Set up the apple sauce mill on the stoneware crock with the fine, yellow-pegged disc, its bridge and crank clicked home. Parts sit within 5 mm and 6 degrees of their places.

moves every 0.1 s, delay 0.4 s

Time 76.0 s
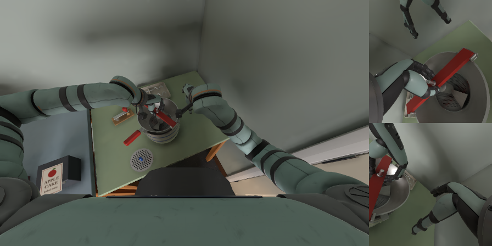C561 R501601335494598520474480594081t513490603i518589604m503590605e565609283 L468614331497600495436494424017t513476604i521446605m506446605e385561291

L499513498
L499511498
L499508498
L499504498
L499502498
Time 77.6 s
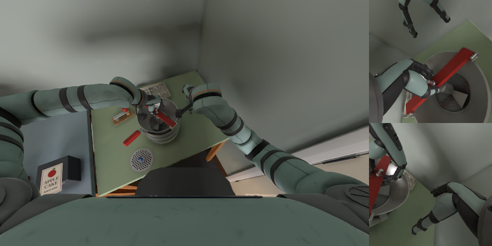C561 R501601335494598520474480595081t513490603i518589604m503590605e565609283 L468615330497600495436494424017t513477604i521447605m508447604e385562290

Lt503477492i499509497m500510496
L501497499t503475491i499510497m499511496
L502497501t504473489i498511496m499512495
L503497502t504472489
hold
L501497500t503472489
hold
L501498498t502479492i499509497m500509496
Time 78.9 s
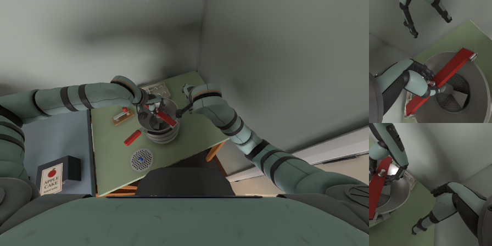C561 R501601335494598520474480595081t513490603i518589604m503590605e565609283 L468615331497600495436494424018t512477605i520446605m505447604e385562290

Lt500506500i500494500m500494500
Lt500505500i500494500m500493500
Lt501503499i500496500m500495500
Lt501500499m500498500
L501496499t500499500
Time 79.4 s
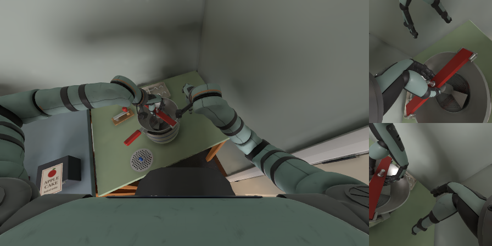C561 R501601335494598520474480595081t513490603i518589604m503590605e565609283 L468614331497600495436494424024t512480605i520444605m505444605e385562291

L501484499
L500471499500499500500t500503500i500496500m500497500
L496466500500493500500
L490467501500487500500t500503500
L476479505501483500500
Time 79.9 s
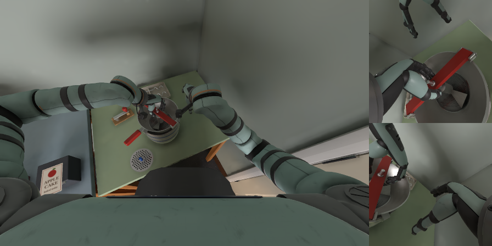C561 R501601335494598520474480595081t513490603i518589604m503590605e565609283 L468614331497600495436494424033t513484604i520438605m505438605e385562291

L463492508501482500500
L456498509501481500500
L455501509501481500500
L456504509501481500500
L457508509501481501500
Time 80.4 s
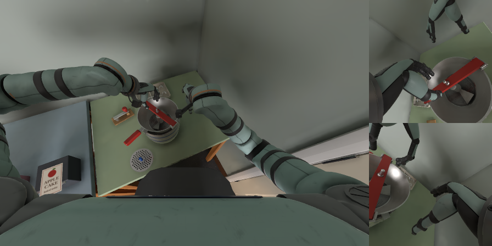C561 R501601335494598520474480595081t513490603i518589604m503590605e564609283 L463600332498600495449494414039t512487604i520435605m505435605e382551289

L461513508501481501500
L465516507501481501500
L468520507501481501500
L471524506501481501500
L472528505501481501500
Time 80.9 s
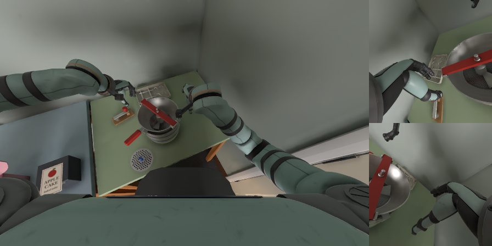C561 R502601335494598520474480594081t513490603i518589604m503590605e565609283 L438602338500600496484496401040t512487604i520434605m505435605e373546276

L471531506501481501500
L471532506502481501500
L472531505502481501500
L472531505501481501500
L473530506501482501500
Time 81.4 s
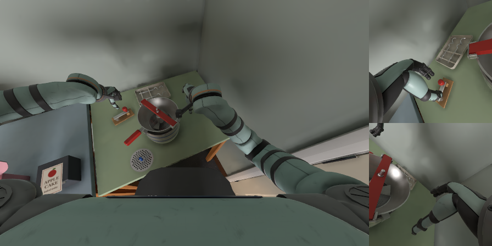C561 R502601335494598520474480595081t513490603i518589604m503590605e565609283 L420615342501600497520497402040t512487604i520434605m505435605e371551271

L479524504501485501500
L486516502501490501500e505509504
L492508501501494501500
L498502500
L500500499
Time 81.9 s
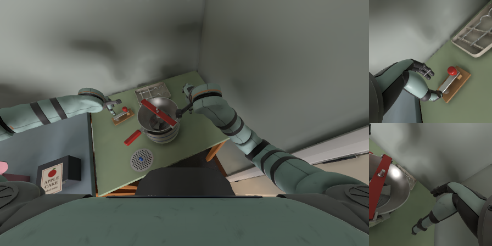C561 R502601335494598520474480594081t513490603i518589604m503590605e565609283 L403633346501600499553499416040t512487604i520434605m505435605e372561272

L501498500500500500500
L501498500
hold
L501500499
L502508498
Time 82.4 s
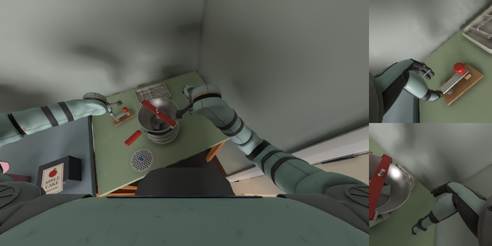C561 R502602335495598520474480595081t513490603i518589604m503590605e565609283 L399639347500600500562500422040t512487604i520434605m505435605e374564273

L502517498
L501521499
L501522499
L501521499
L501517499
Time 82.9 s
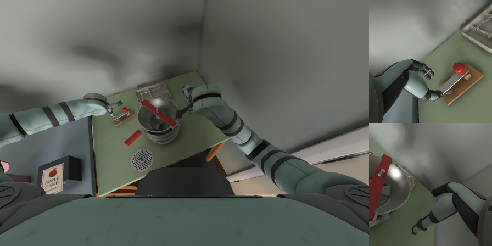C561 R502602335494598520474480595081t513490603i518589604m503590605e565609283 L399641347500600500562500422040t512487604i520434605m505435605e374566273

L501509498
hold
hold
Lt500496500i500503500m500502500
Lt500494500i500505500m500504500
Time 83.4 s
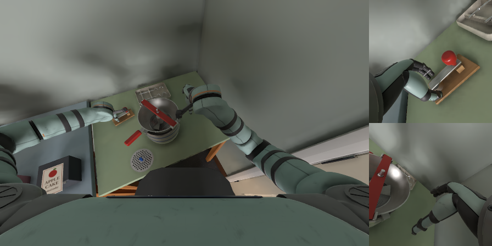C561 R502602335495598520474480595081t513490603i518589604m503590605e565609283 L399653347500600500562500422040t512487604i520434605m505435605e377573274

hold
Lt500495500i500505500m500504500
Lt500496500i500504500m500504500
Lt500496500i500504500m500504500
Lt500496500i500504500m500504500
Lt500496500i500504500m500504500
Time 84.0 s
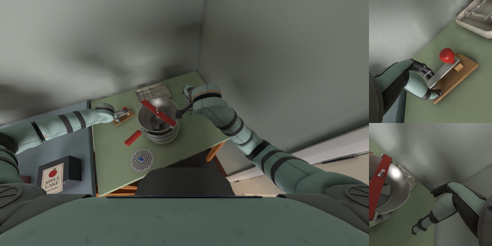C561 R502602335494598520474480595081t513490603i518589604m503590605e565609283 L399654347500600500562500422032t512482604i520438605m505438605e377574274

Lt500501500i500499500m500502500
Lt501490498i499504499m500503499
Lt502480493i499508497m500507497
Lt503472489i498513496m499511495
Lt502475490
Lt502479492
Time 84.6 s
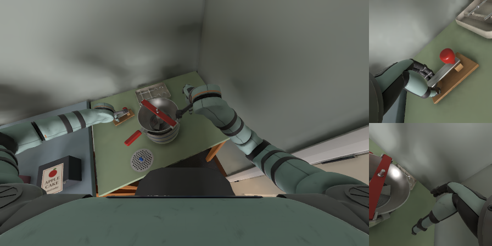C561 R502602335494598520474480595081t513490603i518589604m503590605e565609283 L399654347500600500562500422023t513479605i520443605m505443605e377574274

Lt501484495i499510498m500509497
hold
hold
L501484499
L502470499500501500500
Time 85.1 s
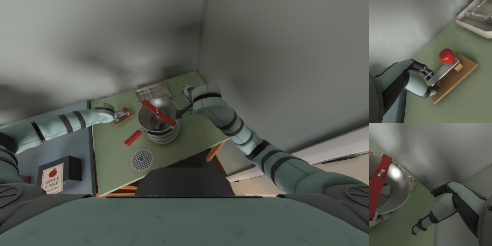C561 R502602335494598520474480595081t513490603i518589604m503590605e565609283 L399654347500600500562500422019t513475604i519444605m504443605e377574274

L505463499500506500500e491476498
L508461497500510500500t502480493i499510496m500510496e490472497
L512455496500514500500t502477492i499511496m500511496
L515450496500518500500t502475490i498513496m500512495
L517448496500520500500i498512496
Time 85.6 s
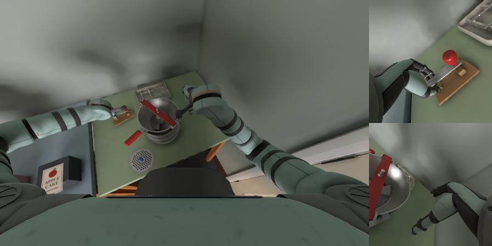C561 R502602335494598520474480595081t513490603i518589604m503590605e565609283 L400646347500600500561500421019t513476604i520444605m505443605e376570273

L517449495500520500500t503475490
L519452495500519500500
L522457495499519499500
L527464494499519499500
L533471492500520500500
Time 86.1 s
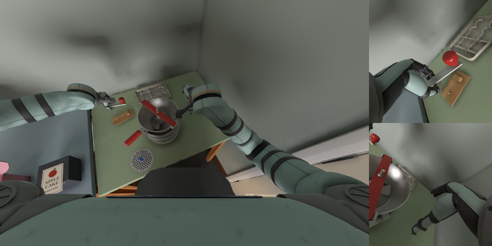C561 R502602335494598520474480595081t513490603i518589604m503590605e565609283 L407621345499600501533501406019t512476604i520445605m505443605e370553269

L541480490500520500500
L546487489500519500500
L550493488500519499500
L552497487500519499500
L548499488500519500500
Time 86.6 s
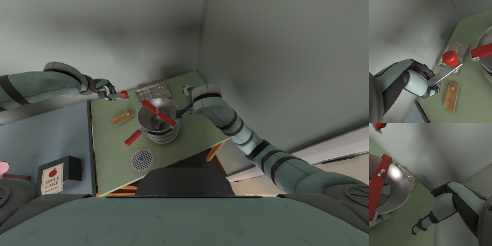C561 R502602335495598520474480595081t513490603i518589604m503590605e565609283 L421602342499600501497501400019t512476604i520445605m505443605e369542266

L543500489499519500500e512509522
L545501488499518499500t504478492i498511497m500511496e516510525
L548503487500516499500t504477491i498512496m500512495
L541503489500512500500t504479493i499510497m500511496
L530502493500509500500t503477491i499512496m499512495
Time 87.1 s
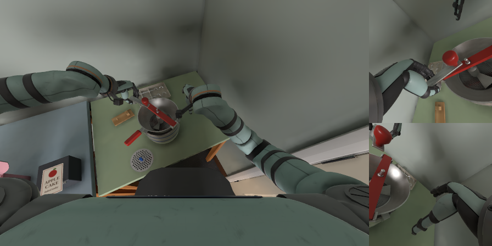C561 R502602335495598520474480595081t513490603i518589604m503590605e565609283 L447600336499600500462500408019t512476604i520445605m505443605e373547277

L517501495500506499500t503478492i498511496m499511496
L507499497t502483494i498509497m499509497
hold
hold
hold
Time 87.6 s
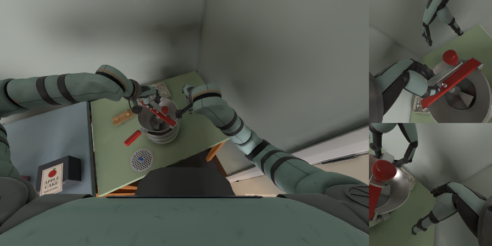C561 R501602335494598520474480595081t513490603i518589604m503590605e565609283 L467602331500600500440500420019t513476604i521445605m505444605e382553289

hold
L500503500498500496500
L499506501497500493500
L499507500498500495500
L500507499
L501507498
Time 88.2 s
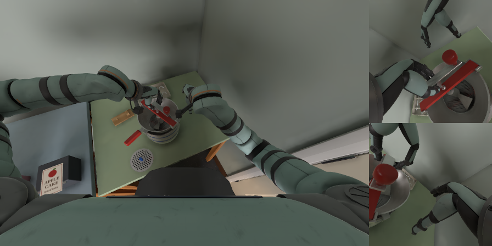C561 R501602335494598520474480595081t513490603i518589604m503590605e565609283 L468602331500600500440500420019t513476604i520445605m505444605e383554290

L502506498
L502505499
L501505499
L500504499
L500502499
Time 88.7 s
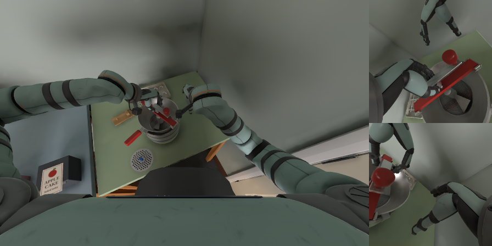C561 R502602335495598520474480595081t513490603i518589604m503590605e565609283 L468607331507600497440502420019t513476604i520445605m505444605e382557288

L501500499
Lt501482494
Lt501479493i499511497m500510496
Lt502476491i499512496m500512495
Lt501481494i499509497m500509497
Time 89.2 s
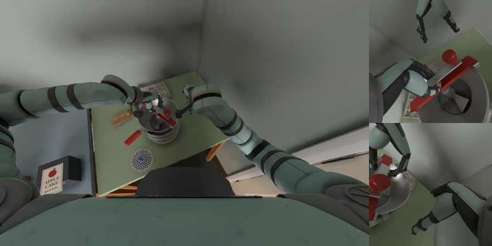C561 R501602335494598520474480595081t513490603i518589604m503590605e565609283 L468610331507600497440502420019t513476604i520445605m505444605e382559287

Lt500493498i499503499m500503499
Lt500501500i499499500m500499500
Lt500501500i499498500m500499500
Lt500502500i500498500m500498500
Lt500502500i500498500m500498500
Lt500506500i500494500m500494500
Lt500507500i500494500m500494500
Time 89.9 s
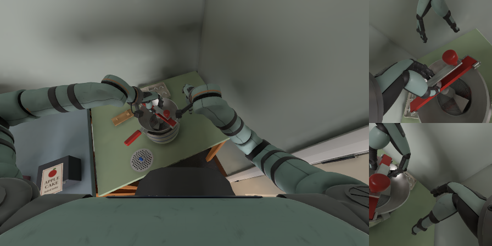C561 R501602335494598520474480595081t513490603i518589604m503590605e565609283 L468610331507600497440502420022t512478604i520444605m505443605e382559287

Lm500496500
Lt500503500
L501497499
L501488498
L501480495
L496484489
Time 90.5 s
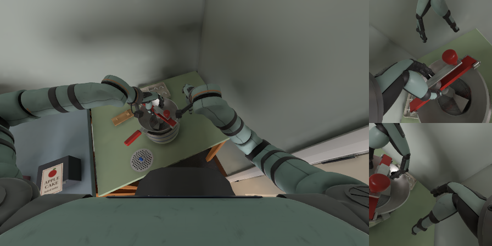C561 R501602335494598520474480595081t513490603i518589604m503590605e565609283 L468610331507600497440502420036t512485604i520437605m505436605e382559287

L491494484
L492500488
L497504496
L501506499
L502506499
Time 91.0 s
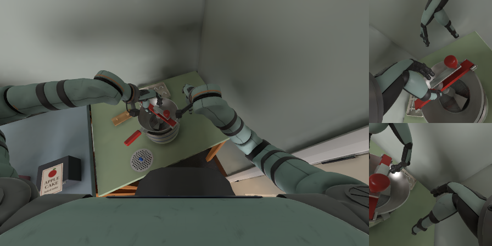C561 R501602335494598520474480595081t513490603i518589604m503590605e565609283 L467604328507600497440502420037t512486604i520436605m505436605e380555286

L502508499m500499501
L501510498m500498502
L501512498i500498501m500498503
L501513499m500497503
L500513499m500497504
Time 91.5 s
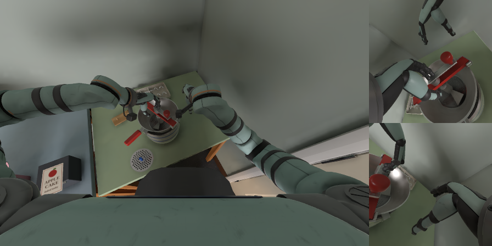C561 R501602336494598520474480594081t513490603i518589604m503590605e565609284 L465606327508600498440503420036t512486604i520437605m505437603e378556284

Li501497501m501495504
L499508499i501496501
L500504499i501496502m501494505
L502498502i501496501
L505494506m501494504
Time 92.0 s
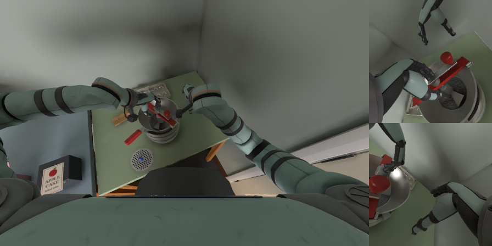C561 R501602336494598520474479594081t513490603i518589604m503590605e565609284 L466606327509600500440505420035t512486604i519438605m505438603e378557285

L509497510i500501500m501492503
L510503511i499502499
L506509507m499502498
L502513502m499504497
L500509499
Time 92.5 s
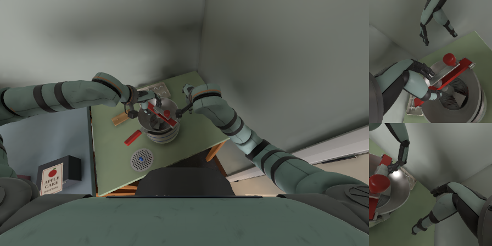C561 R502602335495598520474480595081t513490603i518589604m503590605e565609283 L467605329507600497440502420039t512486604i521434606m506434608e379556285

hold
hold
Lt500498500i500502500m500503500
Lt500496500i500504500m500505500
Lt500496500m500505500
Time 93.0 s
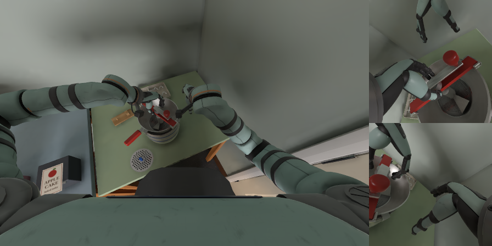C561 R501602335494598520474480594081t513490603i518589604m503590605e565609283 L468610331507600497440502420037t512486604i520436605m505435605e382560288

Lt500496500i500504500m500505500
Lt500496500i500504500m500505500
Lt500496500m500505500
Lt500496500i500504500m500505500
Lt500501500i500504500m500501499
Lm500500499
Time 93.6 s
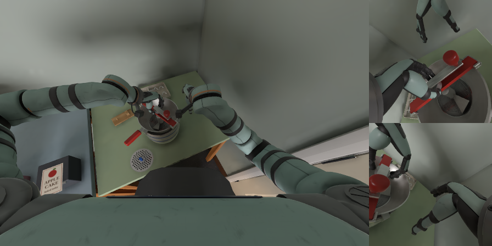C561 R501602335494598520474480595081t513490603i518589604m503590605e565609283 L468610331507600497440502420028t513482604i520441605m505441605e382560288

Li500504500
Lt501492499i500501500m500504499
Lt501485497i499504499m500508498
Lt501488498m500506499
L500497499t501488497i499505498m500506498
L501495499t501488497m500507497
L501495499
L501496499t500488497
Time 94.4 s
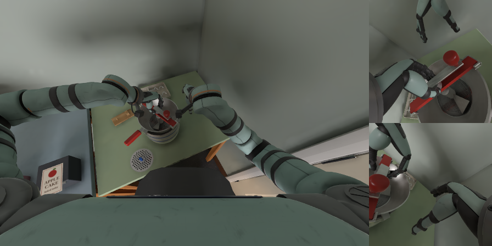C561 R501602335494598520474480595081t513490603i518589604m503590605e565609283 L468610331507600497440502420020t513479604i520446605m505445605e382560288

hold
hold
hold
L501500499t501483495i499507498m499509497
L501502499t501487497i500505499m499507498
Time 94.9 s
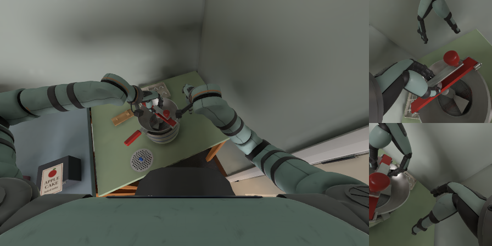C561 R501602335494598520474480595081t513490603i518589604m503590605e565609283 L468609331507600497440502420020t513479604i519446605m506445605e382559288

L501502499t500496499i500502499m500502499
Lt500501500i500499500m501500500
Lt500502500i500498500m501499500
Lt500502500i500498500m500498500
Lt500502500i500497500m500497500
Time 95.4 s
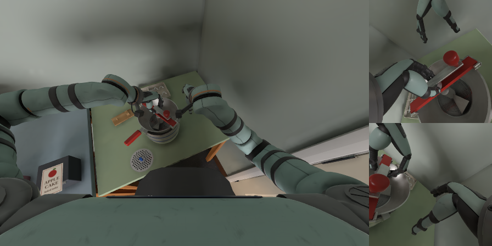C561 R501602335494598520474480595081t513490603i518589604m503590605e565609283 L468610331507600497440502420020t513478604i520446605m505445605e382559288

Lt500505500i500495500m500493500
Lt500504500i500495500m500494500
Lt500502500i500496500
hold
L501496499i500498500
L501484499
L500471498t500502500i500497500m499498500
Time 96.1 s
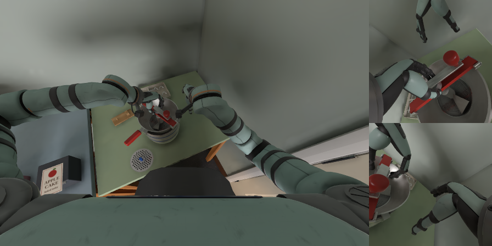C561 R501602335494598520474480595081t513490603i518589604m503590605e565609283 L468610331507600497440502420032t513484605i520440605m506439605e382560288

L492465496t500508500i500492500m499492500
L483463493t500513500i500487500m500487500
L471465490t500514500i500486500m500487500
L462470488m500491500
L465477489i500496500
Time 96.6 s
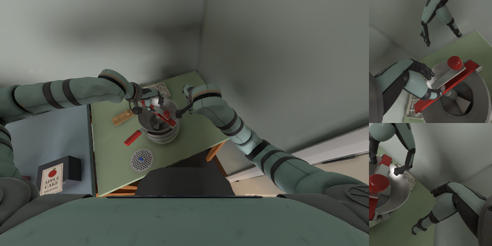C561 R501602335494598520474480595081t513490603i518589604m503590605e565609283 L468604331507600497440502420035t513484605i520437605m506437605e382556288

L475483491
L487490495
L496496498
L500498500
hold
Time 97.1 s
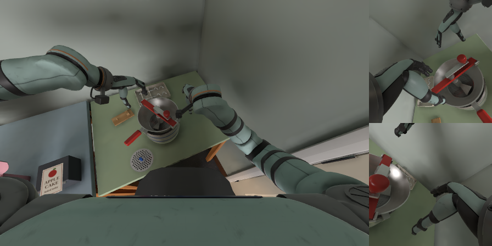C561 R502602335494598520474480594081t513490603i518589604m503590605e565609283 L453587327507600497440502420065t513500605i520422605m505422605e372539273

hold
hold
hold
hold
hold
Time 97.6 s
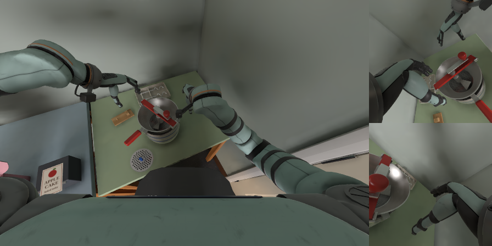C561 R502602335494598519474480595081t513490603i518589604m503590605e565609283 L449585326507600497440502420066t513500605i520422605m505421605e370536268

hold
hold
hold
hold
hold
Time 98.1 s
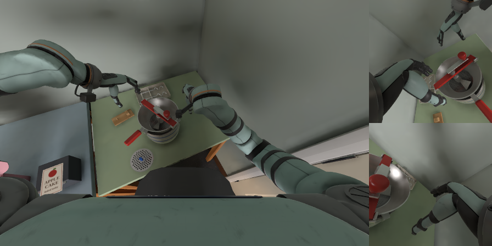C561 R502602335494598520474480595081t513490603i518589604m503590605e565609283 L449585326507600497440502420066t513500605i520422605m505421605e370536268

hold
hold
hold
hold
hold
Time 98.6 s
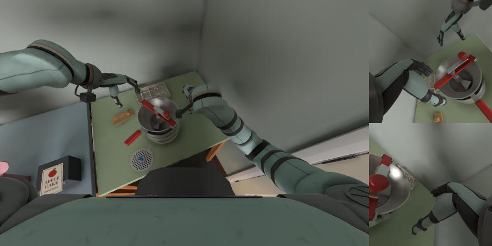C561 R502602335495598520474480595081t513490603i518589604m503590605e565609283 L449585326507600497440502420066t513500605i520422605m505421605e370536268

done
